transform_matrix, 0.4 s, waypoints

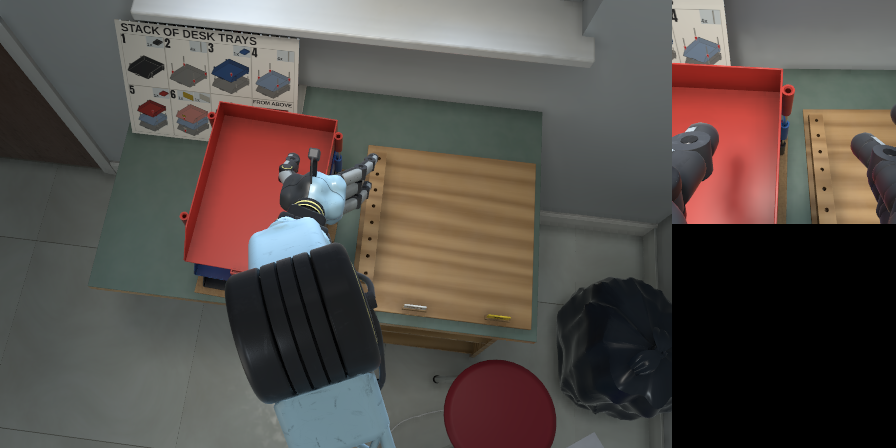R 793 288 358, 77 1 -64, 2 -100 1, 104, tips 0 -64 183, 30 87 179, 0 64 184, -30 83 181. Camera 283 157 1522, 33 7 -94, 21 -98 0
matrix: 0.642 0.025 0.766 0.793 0.021 -1.000 0.015 0.288 0.766 0.007 -0.642 0.358; gripper: 0.104; thumb: 0.000 -0.064 0.183; index: 0.030 0.087 0.179; middle: 0.000 0.064 0.184; ring: -0.030 0.083 0.181

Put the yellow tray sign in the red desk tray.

gripper: 0.152; thumb: 0.000 -0.093 0.176; index: 0.030 0.124 0.157; middle: 0.000 0.091 0.178; ring: -0.030 0.124 0.158
